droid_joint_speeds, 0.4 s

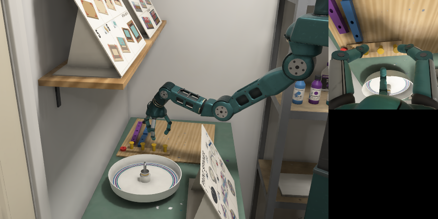R joints -14 43 61 -12 -66 -162, 658 118 114, 0 0 -100, -100 6 0, 77, tips 0 -47 153, 40 23 152, -41 24 152. Torso joints 744. Base. Camera -344 1258 869, 59 -71 -39, -76 -65 1

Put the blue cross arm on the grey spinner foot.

[0.00, 0.00, 0.04, 0.00, -0.04, -0.01, 0.47, 0.000, 0.000, 0.000, 0.000, 0.000, 0.000, 0.000, 0.000, 0.000, -0.088, 0.000, 0.000, 0.000]
